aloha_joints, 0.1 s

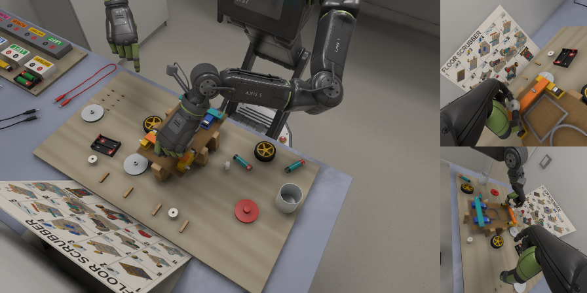R joints 64 57 -42 115 83 -82 7, 452 -205 1046, 0 0 -100, 71 70 0, 50, tips 15 3 125, 15 91 125, 6 44 74, -10 40 66, -22 39 59. L joints 72 17 -64 80 46 -78 40, 607 30 957, -2 0 -100, -97 26 2, 11, tips 18 -28 107, 18 -63 108, 6 -45 63, -11 -43 56, -22 -42 51. Torso joints 410. Base. Camera 912 334 1639, -47 -26 -85, -51 86 2
[1.251, 0.303, -1.110, 1.399, 0.795, -1.361, 0.696, 0.11, 0.018, -0.028, 0.107, 0.018, -0.063, 0.108, 0.006, -0.045, 0.063, -0.011, -0.043, 0.056, -0.022, -0.042, 0.051, 1.124, 0.993, -0.737, 2.014, 1.456, -1.439, 0.114, 0.52, 0.015, 0.003, 0.125, 0.015, 0.091, 0.125, 0.006, 0.044, 0.074, -0.010, 0.040, 0.066, -0.022, 0.039, 0.059, 0.410, 0.000, 0.000, 0.000]

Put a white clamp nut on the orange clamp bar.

[1.247, 0.301, -1.112, 1.404, 0.790, -1.361, 0.702, 0.00, 0.019, -0.035, 0.103, 0.020, -0.053, 0.103, 0.006, -0.044, 0.063, -0.011, -0.043, 0.056, -0.021, -0.041, 0.051, 1.124, 0.993, -0.737, 2.014, 1.456, -1.439, 0.114, 0.52, 0.015, 0.003, 0.125, 0.015, 0.091, 0.125, 0.006, 0.044, 0.074, -0.010, 0.040, 0.066, -0.022, 0.039, 0.059, 0.410, 0.000, 0.000, 0.000]
